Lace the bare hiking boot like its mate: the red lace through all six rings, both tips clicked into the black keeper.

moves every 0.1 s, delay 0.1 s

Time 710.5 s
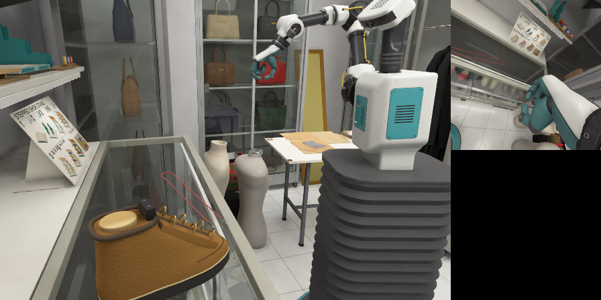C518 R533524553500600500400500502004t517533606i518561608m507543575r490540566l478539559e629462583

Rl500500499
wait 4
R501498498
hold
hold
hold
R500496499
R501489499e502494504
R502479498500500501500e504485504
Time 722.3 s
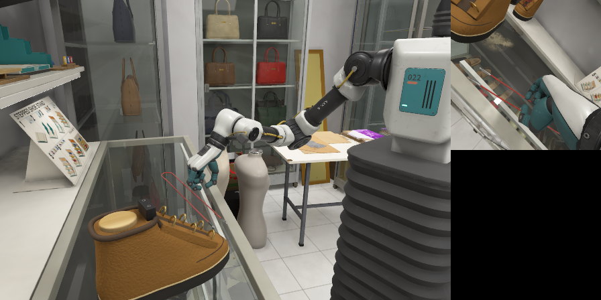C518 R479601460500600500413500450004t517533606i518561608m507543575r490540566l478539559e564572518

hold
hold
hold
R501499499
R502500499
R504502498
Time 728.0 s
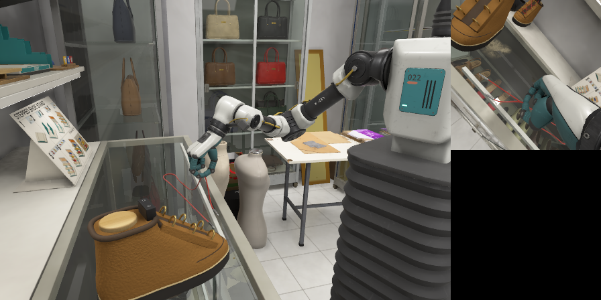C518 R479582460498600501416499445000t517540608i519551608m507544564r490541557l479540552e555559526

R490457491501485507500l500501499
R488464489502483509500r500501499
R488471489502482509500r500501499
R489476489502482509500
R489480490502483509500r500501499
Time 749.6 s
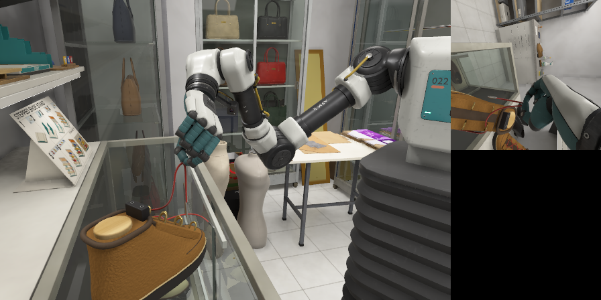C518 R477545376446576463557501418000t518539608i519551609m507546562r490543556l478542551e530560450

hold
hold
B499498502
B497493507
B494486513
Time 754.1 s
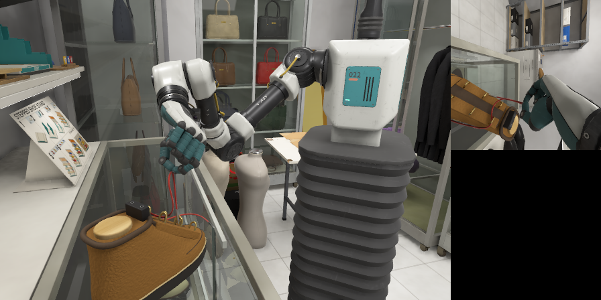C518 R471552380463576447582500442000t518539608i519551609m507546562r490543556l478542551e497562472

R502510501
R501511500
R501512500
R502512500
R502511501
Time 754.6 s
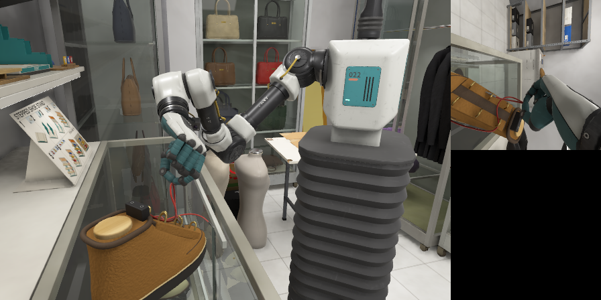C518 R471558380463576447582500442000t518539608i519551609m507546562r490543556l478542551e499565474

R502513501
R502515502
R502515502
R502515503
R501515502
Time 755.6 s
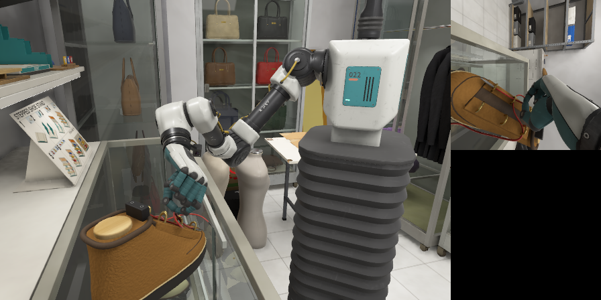C518 R471575381461574445582500442000t518539608i519551609m507546562r490543556l478542551e503571483

R500506499t501509494i502493494m500499503r500499502l500499501
R501501500498500502500t500500497i500502497m500499504r500499504l501499503
Rt500494499i499509499m500499510r500496507l501497506
Rt500493500i499510500m500499505r500498507l501498507
R501498500r500499505
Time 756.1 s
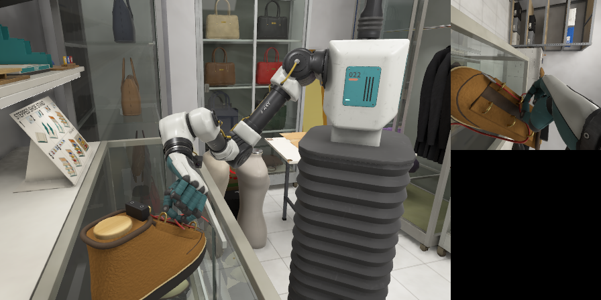C518 R470577381459569441582500442001t518535606i518559607m507544571r490540563l479539557e504573485

Ri500503500m500500502r500501503
Rm499500504r500500502l500500501
R502497501i500499500
R504491504m500500502
R507487509
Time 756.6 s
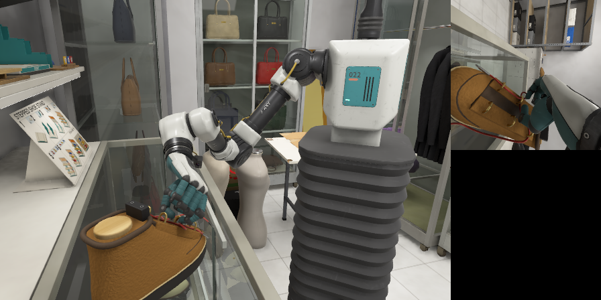C518 R471576381459570441582500442005t517532607i518561608m506543574r490540566l479539559e504572485

R511492513499502499500
R513502516498504498500
R513508517497504498500
R512509515497504498500
R508506509498503499500
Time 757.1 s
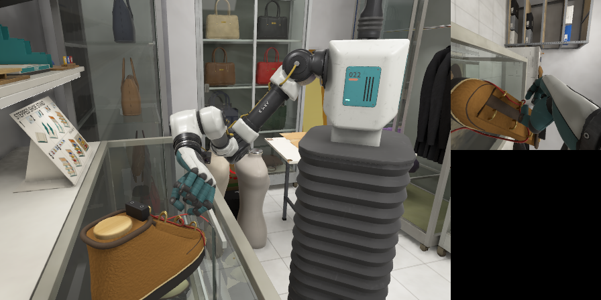C518 R476577389457569441578495438005t517532607i518561608m506543574r490540566l479539559e503572499

hold
hold
hold
hold
hold
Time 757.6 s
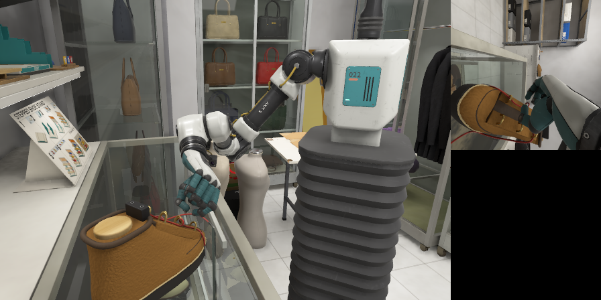C518 R476578390457568441578495437005t517532607i518561608m506543574r490540566l479539559e504573500

R501499500
R500499500
hold
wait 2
R499504496
R497510492499500501500
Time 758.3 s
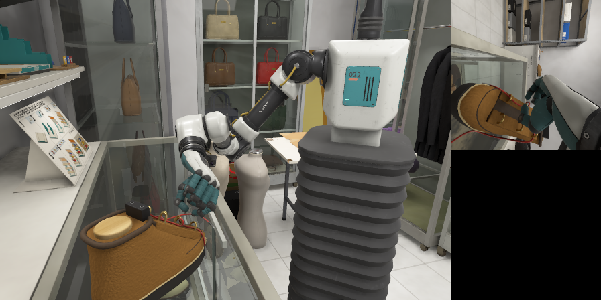C518 R476579389457568441578495437005t517532607i518561608m506543574r490540566l479539559e504573500

R496512491
R496510493
R497507495
R499504496
R500501498
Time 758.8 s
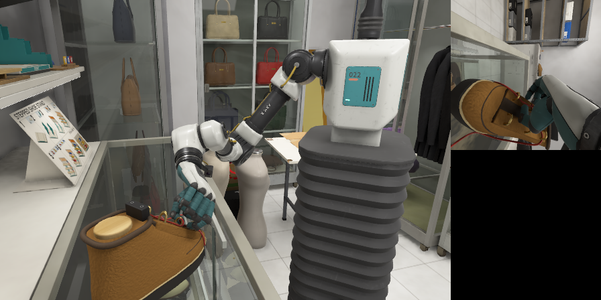C518 R474584386456568441578495437005t517532607i518561607m506543574r490540566l479539559e507575496

hold
hold
hold
Ri499501501
Rt500505500i500496501
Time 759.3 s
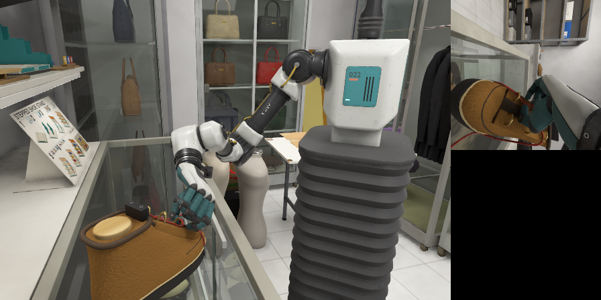C518 R473584386456568441578495437005t517532607i518561607m506543574r490540566l479539559e507575495

hold
Ri501495500
Rt500502500i501495500
Ri501495500
Rt500502500i500495500
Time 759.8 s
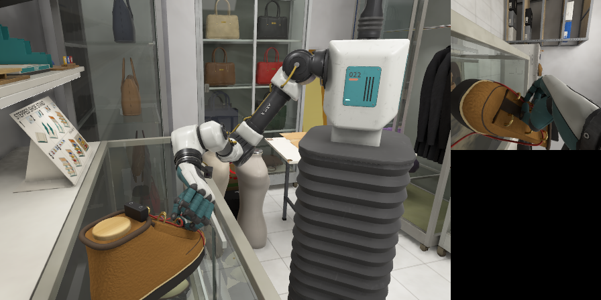C518 R474584386456568441578495437000t518537607i519553608m506544574r490540566l479539559e507575495

Ri500495499
Rt500504500i501495499
Rt500505499
Rt500501499i500499499
Rt501511493i502490493m500500499r500500498l500500499
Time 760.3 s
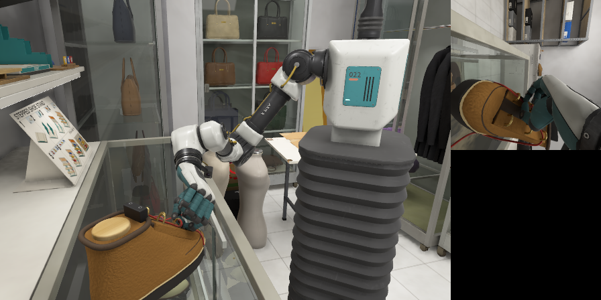C518 R473584386456568441578495437000t518538608i519552609m506544574r490540566l479539559e507575495

Rt503520486i504482486m500500497r500500497l500500497
Rt504525481i506478481l501500497
R502495503m500500497r500500497
R504490506499500501500m500500497r500500497l501501498
R507484509t504522483i505480483m500500497r500500497l501501498
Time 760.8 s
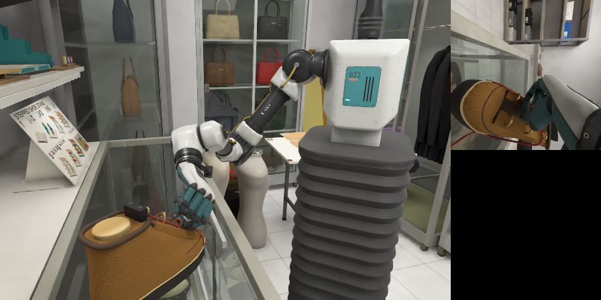C518 R474583387456567440578495437000t518540606i519550607m507544570r490540562l479539556e506575497

R508479508501500500500t503519487i504483487m500500497r500500497l500500498
R501474500503498499500t502515491i503487491m500500497r500500497l500500498
R494470489505497499500t502512493i503489493m500500497l500500498
R490469484506496499500i503488492m500500497r500501497l500501498
R490468483506496499500m500500497l500501498
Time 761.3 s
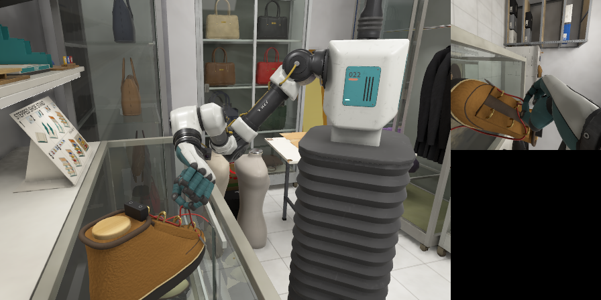C518 R472569385459572443580498440000t517539608i519551608m507544565r491541557l479540552e501570490

R492465489505497499500m500501498
R496461497504498499500m500501498r499501499l500501499
R501456508503499499500
R504453517r499502499
R501460523
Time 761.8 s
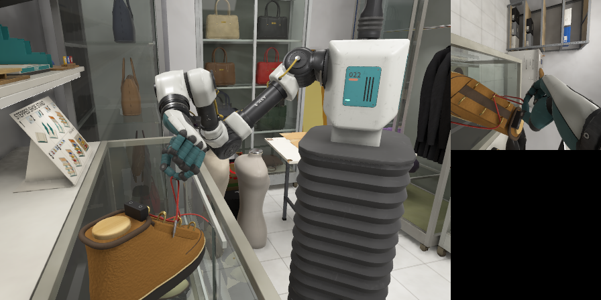C518 R471551386462575446582500442000t517539608i519551608m507545562r490542556l478541551e493560482

R496472525
R492490522501500499500t502516490i503486490
R491505516t502514491i503488491
R494514508
R499516503
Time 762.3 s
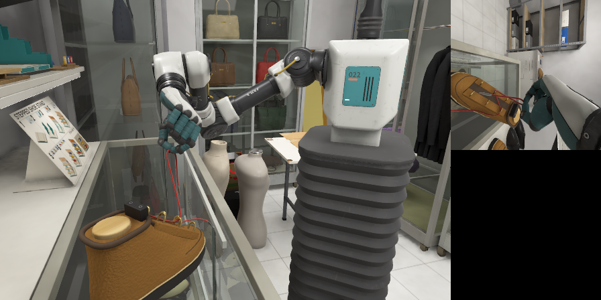C518 R467549396462576447582500442000t517539607i519551608m507545562r490543556l478541551e484550497

R502510500
hold
hold
hold
hold
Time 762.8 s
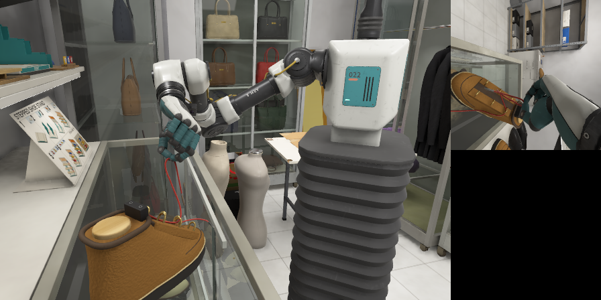C518 R467551396462576447582500442000t517539607i519551608m507545562r490543556l478541551e485551499

hold
hold
hold
hold
hold
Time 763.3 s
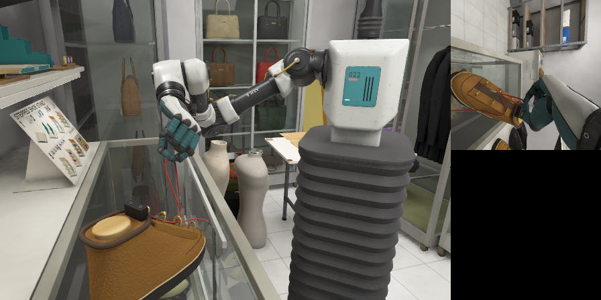C518 R467551396462576447582500442000t517539607i519551608m507545562r490543556l478542551e485551499

hold
hold
hold
hold
hold
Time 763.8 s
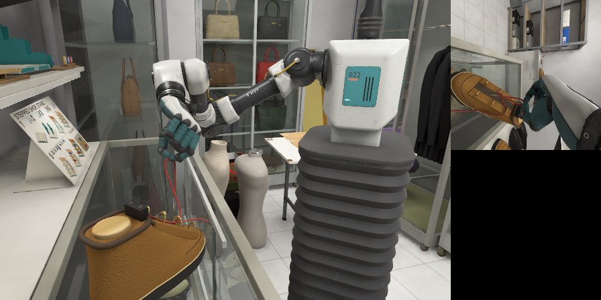C518 R467551396462576447582500442000t517539607i519551608m507545562r490543556l478542551e485551499

hold
hold
hold
hold
hold
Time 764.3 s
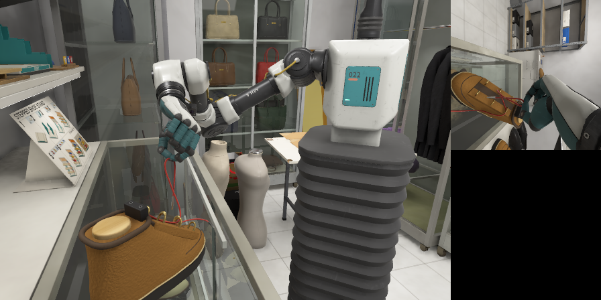C518 R467551396462576447582500442000t517539607i519551608m507545562r490543556l478541551e485551499

hold
hold
hold
hold
hold
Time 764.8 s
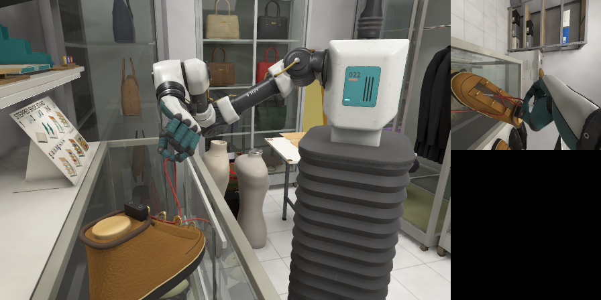C518 R467551396462576447582500442000t517539607i519551608m507545562r490543556l478541551e485551499

hold
hold
hold
hold
hold
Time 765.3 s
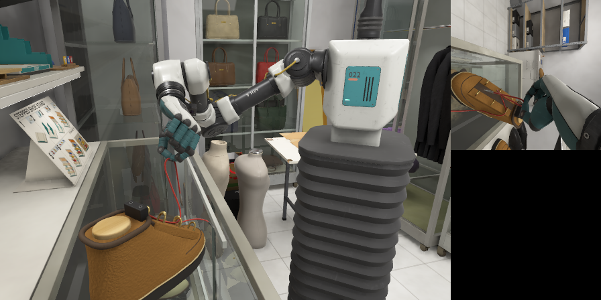C518 R467551396462576447582500442000t517539607i519551608m507545562r490543556l478541551e485551499

hold
hold
hold
hold
hold
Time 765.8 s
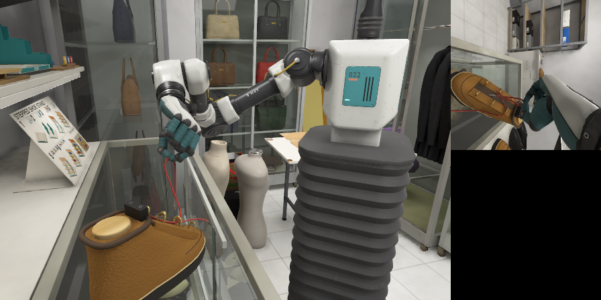C518 R467551396462576447582500442000t517539607i519551608m507545562r490543556l478541551e485551499

hold
hold
hold
hold
hold
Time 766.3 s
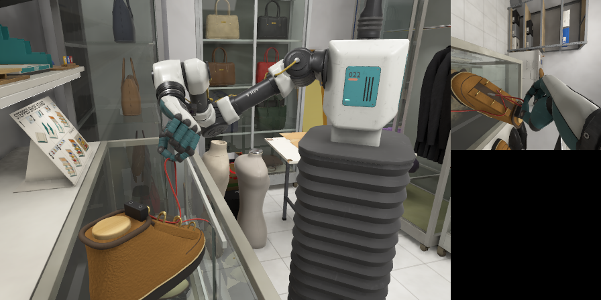C518 R467551396462576447582500442000t517539607i519551608m507545562r490543556l478541551e485551499

R498503500
R495508500500499500500
R496510500
R499509500
R501509500
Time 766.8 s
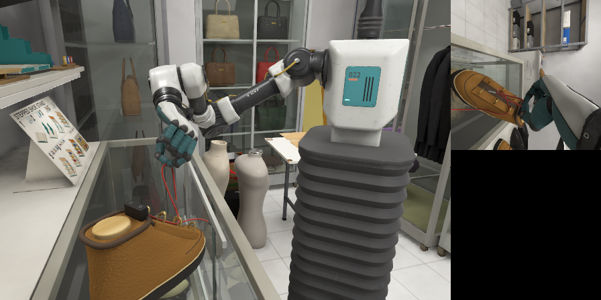C518 R465555396463576446582500443000t517539607i519551608m507545562r490543556l478541551e485551500

R502509500
R502510500
R501510500
R501511500
R502512500
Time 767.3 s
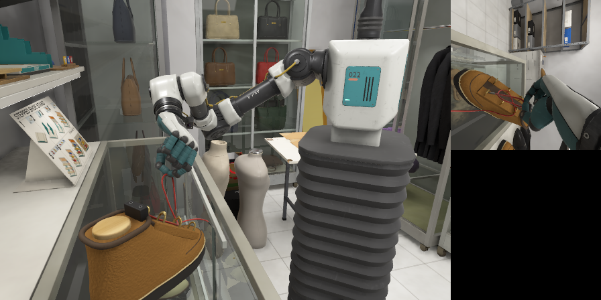C518 R465561396463576447582500443000t517539607i519551608m507545562r490543556l478541551e487554501

R502512499
R502512499
R502513500
R502514501
R502515501
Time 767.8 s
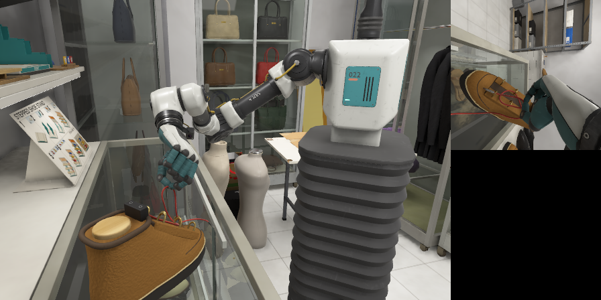C518 R466568396463576447582500443000t517539607i519551608m507545562r490543556l478541551e489557502

R503515501
R503515501
R504515501
R503515501
R503515501
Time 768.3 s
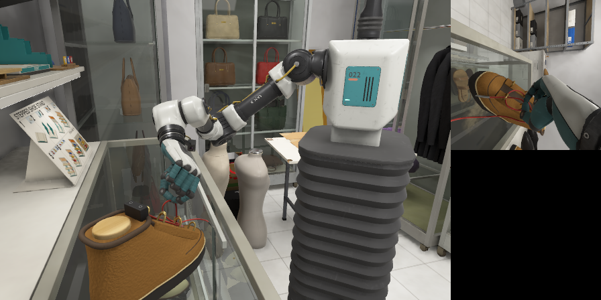C518 R467577396463576446582500443000t517539607i519551608m507545562r490543556l478541551e492561504

R503515500499500501500
R503514499497500502500
R502514498495500504500
R501512498494500505500t502513492i503488492
R501507498496500503500t501509494i501493494m500500502r500499502l500499501
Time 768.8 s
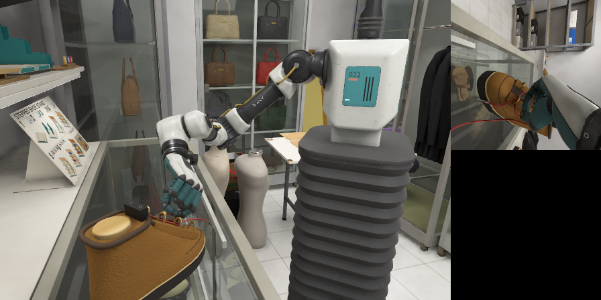C518 R467585396459570441582500443000t517539608i519551608m507545562r490543556l478541551e496565506

R501501499t501501497i500503498m500499507r500498506l501498506
Rt499495499i498509499m500497509l501498505
Rt498494499i495510500m499499508l500499503
Ri497508501m499500506r500500502l500500502
Ri499503500r500500502
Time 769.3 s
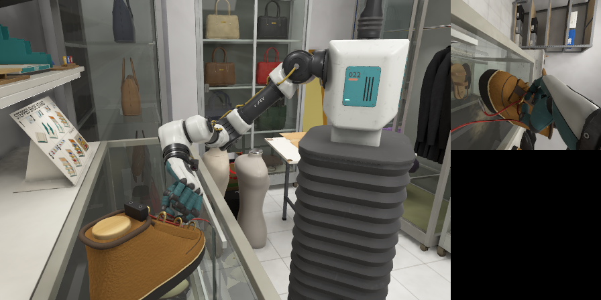C518 R467585395459570441582500443003t517533606i518561608m506543573r490541562l478539556e497565507

hold
R501498500i500499500r500500502l500500502
R504492503r500500502
R506488507r500500502
R509491511500498502500l501500501
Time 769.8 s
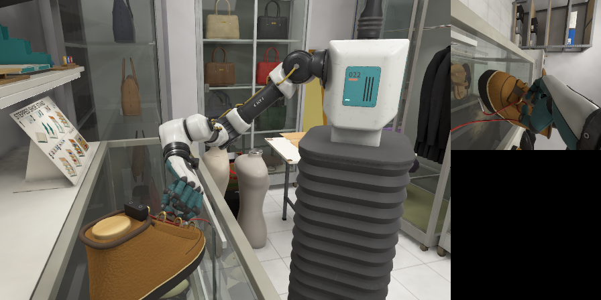C518 R468583397459570441582500443005t517533606i518561608m506543574r490541565l478539559e495563509

R511499514501496503500
R512505515501495504500
R511507513501495503500
R507505507501497502500
R503501502
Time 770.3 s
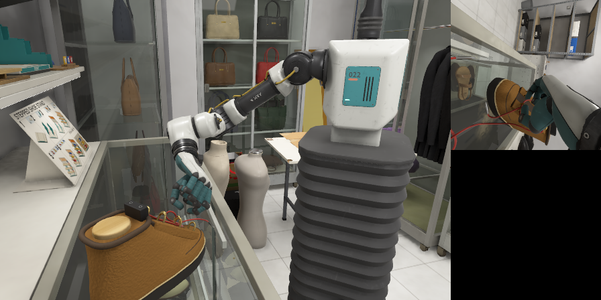C518 R472585403460568439586505449005t517533606i518561608m506543574r490541566l479539559e493556518

hold
hold
R501499499
R500499500502494502500
R498500500505484506500
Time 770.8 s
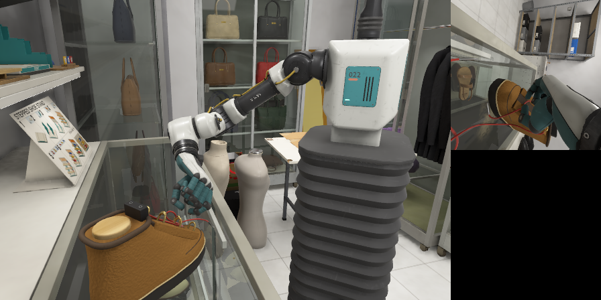C518 R472585403461569439587506451005t517533606i518561608m506543574r490541566l479539559e492556518

R495500501507476509500
R495500500508474510500
R495500501509473511500
R496500500509473511500
R497499501508478508500
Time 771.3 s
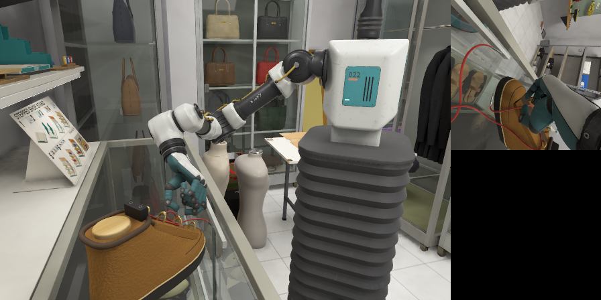C518 R470586404477572434596527495005t517533606i518561608m506543574r490541566l479539559e492560502

hold
hold
hold
R501498500500500501500
hold
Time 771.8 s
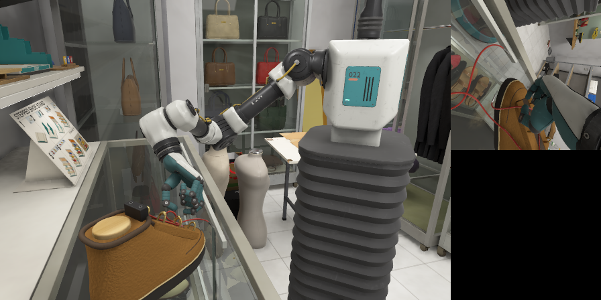C518 R469586404481573435595530506005t517533606i518561608m506543574r490541566l479539559e492562497

hold
R498502499496494499500
R495505498491489498500
R494507496490488499500
R495508494492490499500
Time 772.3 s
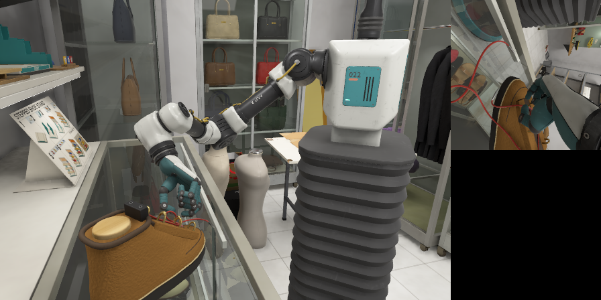C518 R468588402490567427594530514005t517533606i518561608m506543574r490541566l479539559e492561497

R498507493
R499505494499498500500
R501502497
hold
hold
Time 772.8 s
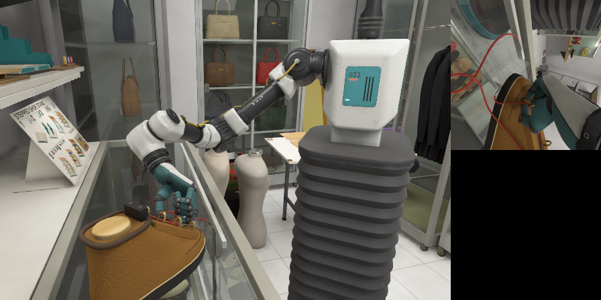C518 R467591400495565424594530518004t517533606i518561607m506543574r490541566l479539559e493562493

hold
hold
hold
hold
Rt500502501i500498501
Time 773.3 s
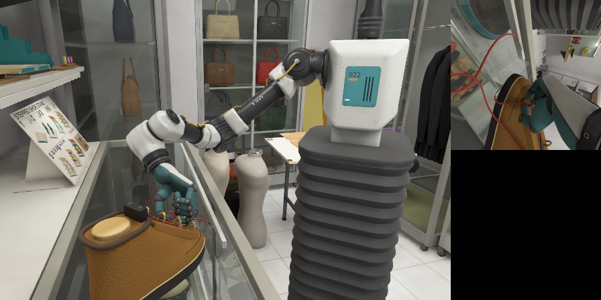C518 R467591400494565424594529518004t517533606i518561608m506543574r490541566l479539559e493562493

Rt500504501i500496501
Rt500504500i500501500
R500499499t500503500i500501500
hold
Rt500502500
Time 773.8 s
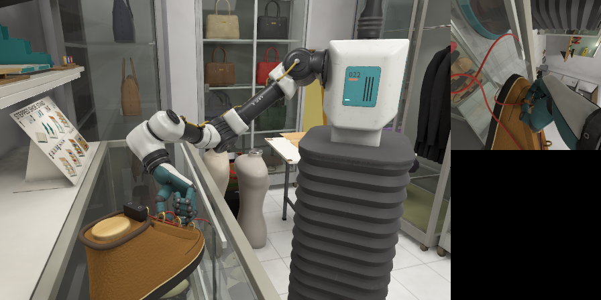C518 R467591400494565424594529518000t517538607i518561608m506543575r490541566l479539559e493562493

hold
Rt500502500
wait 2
Rt500503500
hold
Rt500503500
Rt500503500
Rt500503500
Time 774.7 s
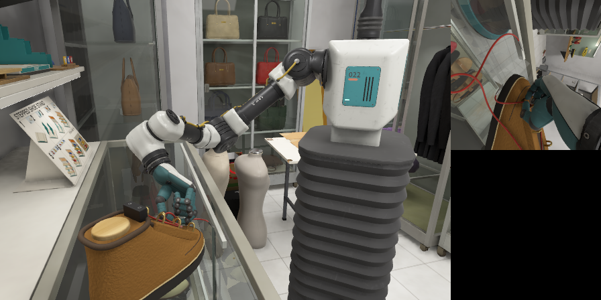C518 R467591400494565424594530518000t517542607i518561608m506543575r490541566l479539559e493562493

Rt500503500
Rt500503500
Rt500504500
Rt501503498i501495498m500500499
R503497501m500500498r500500499l500500499
